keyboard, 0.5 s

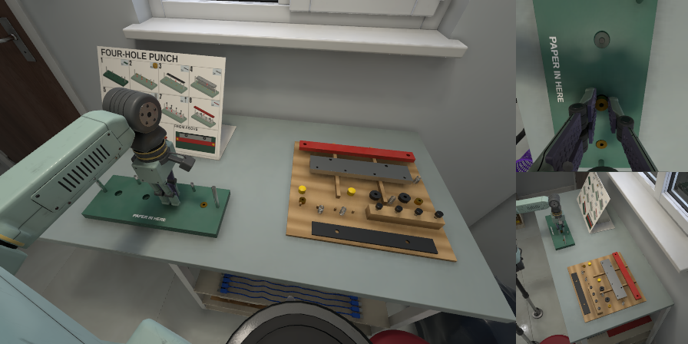R -219 458 350, 0 100 0, 16 0 99, 15. Base. Camera 505, 0 73 69, 100 0 0

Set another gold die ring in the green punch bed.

> f1 x6
